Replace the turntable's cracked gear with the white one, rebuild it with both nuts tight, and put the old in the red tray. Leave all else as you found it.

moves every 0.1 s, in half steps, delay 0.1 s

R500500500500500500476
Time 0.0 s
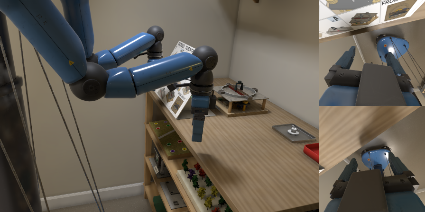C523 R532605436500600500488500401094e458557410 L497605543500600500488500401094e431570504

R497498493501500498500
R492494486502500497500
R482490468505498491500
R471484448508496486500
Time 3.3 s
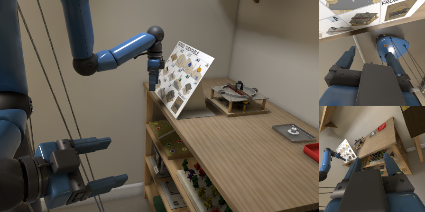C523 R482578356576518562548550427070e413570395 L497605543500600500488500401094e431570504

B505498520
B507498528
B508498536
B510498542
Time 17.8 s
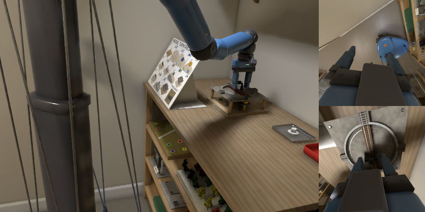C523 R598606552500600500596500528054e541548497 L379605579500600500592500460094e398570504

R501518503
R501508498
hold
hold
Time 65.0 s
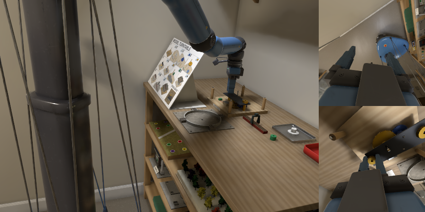C523 R592616566500600500500500400023e541543506 L379605579500600500592500460094e398570504

R500498500500394500500
R501500498500394500500
R501500498500394500500
R498500499500396500500
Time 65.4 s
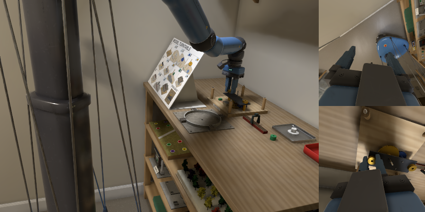C523 R592616566500600500573500431023e541542506 L379605579500600500592500460094e398570504

R500500500500396500500
R500500500500402500500
R500498500500440500500
R500500500500480500500
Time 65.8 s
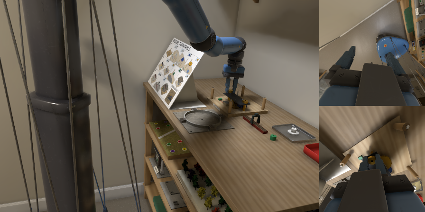C523 R592616566500600500600500498023e541542506 L379605579500600500592500460094e398570504

hold
hold
R500488500500500500500
R498474499
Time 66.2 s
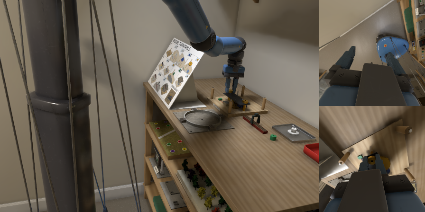C523 R592616566500600500600500501023e541542506 L379605579500600500592500460094e398570504

R500458500
R499448494500504500500
R497458472500520500500
R491476444500542500500
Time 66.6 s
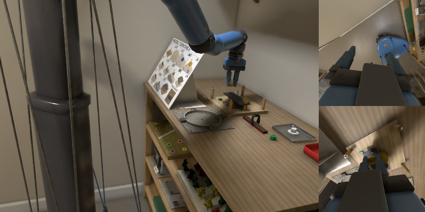C523 R591606565500600500600500498023e540544505 L379605579500600500592500460094e398570504

R486490418500564500500
R484496399499578502500
R483500389499584502500
R483502389499584502500
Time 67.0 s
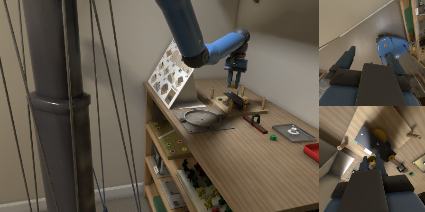C523 R588604546500600501587501450023e533555492 L379605579500600500592500460094e398570504

R482502391497584501500
R481500393498586499500
R482502394500586500500
R483506397499586502500
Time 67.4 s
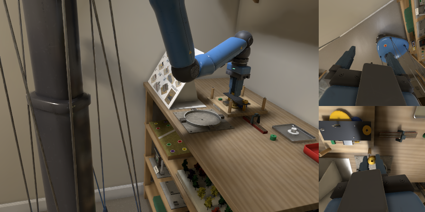C523 R584604522500600501539501408023e524564476 L379605579500600500592500460094e398570504

R486510403499588502500
R486514410498588499500
R487518420498586499500
R489524429500582500500
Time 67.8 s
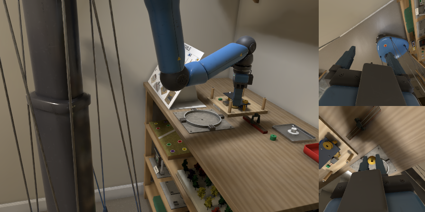C523 R581607501500600501473501404023e514568465 L379605578500600500592500460094e398570504

R488532430499566502500
R489542431500546500500
R493558441498522499500
R492568452498506499500
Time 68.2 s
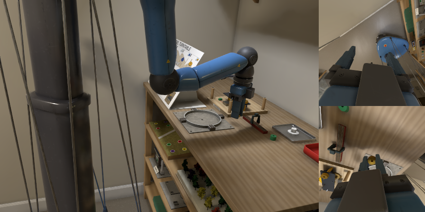C523 R579615486500600501434501424023e506570459 L379605579500600500592500460094e398570504

R495562471
R499552487
R498536496
R498522499500500500515
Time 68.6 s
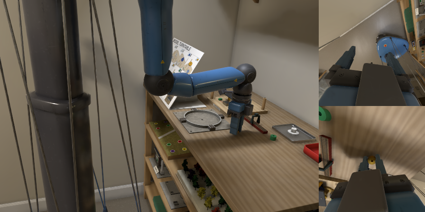C523 R578628481500600500434500425023e501570457 L379605578500600500592500460094e398570504

hold
R500502500
hold
hold
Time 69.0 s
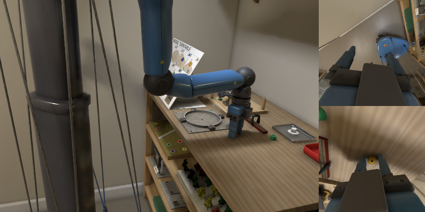C523 R578630481500600500434500425038e501570457 L379605579500600500592500460094e398570504

hold
R502494501
R500486500
R500476500
R499464502
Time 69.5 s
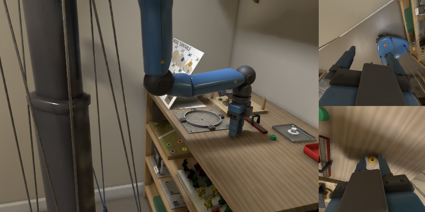C523 R578628481500600500434500425038e501570457 L379605579500600500592500460094e398570504

R504438509
R509418520500502500500
R517422537500512500500
R525438554500526500500
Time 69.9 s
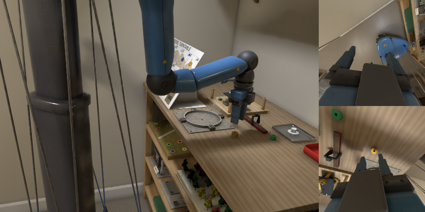C523 R579614484501600500433501426038e503570458 L379605578500600500592500460094e398570504

R531456567501552503500
R534470576501574503500
R539482587500582500500
R542490593500580500500
